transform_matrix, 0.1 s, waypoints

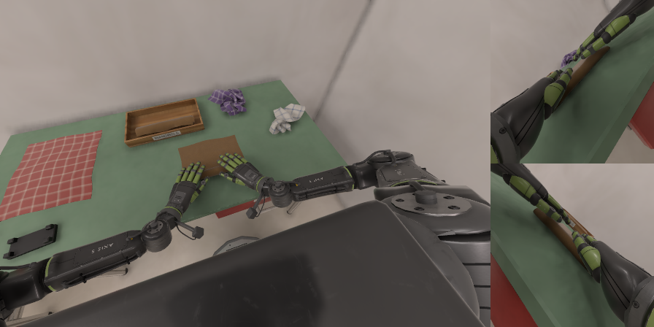R 383 -77 837, 41 23 -88, 76 45 47, 30, tips 55 104 74, 27 144 97, 4 153 102, -17 145 97, -40 123 85. L 378 79 837, 41 -22 -89, -77 44 -46, 29, tips 55 -104 75, 27 -143 97, 4 -153 102, -17 -144 98, -40 -122 85. Base. Head -18 58. Camera 88 -21 1433, 50 -16 -85, -31 -95 0
right matrix: -0.500 0.764 0.408 0.383 0.866 0.445 0.228 -0.077 -0.007 0.468 -0.884 0.837; gripper: 0.030; thumb: 0.055 0.104 0.074; index: 0.027 0.144 0.097; middle: 0.004 0.153 0.102; ring: -0.017 0.145 0.097; little: -0.040 0.123 0.085
left matrix: -0.492 -0.769 0.408 0.378 -0.870 0.441 -0.218 0.079 -0.012 -0.462 -0.887 0.837; gripper: 0.029; thumb: 0.055 -0.104 0.075; index: 0.027 -0.143 0.097; middle: 0.004 -0.153 0.102; ring: -0.017 -0.144 0.098; little: -0.040 -0.122 0.085
base: 0.000 0.000 0.000
head: -0.313 1.012

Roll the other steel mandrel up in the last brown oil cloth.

right matrix: -0.501 0.763 0.408 0.375 0.865 0.446 0.229 -0.077 -0.007 0.468 -0.884 0.837; thumb: 0.056 0.104 0.074; index: 0.027 0.143 0.097; ring: -0.017 0.144 0.098; little: -0.040 0.122 0.086
left matrix: -0.492 -0.769 0.408 0.371 -0.870 0.441 -0.218 0.078 -0.013 -0.463 -0.887 0.837; gripper: 0.030; thumb: 0.055 -0.103 0.074; middle: 0.004 -0.154 0.102; ring: -0.017 -0.143 0.098; little: -0.040 -0.123 0.085
base: 0.000 -0.001 0.000
head: -0.311 1.012
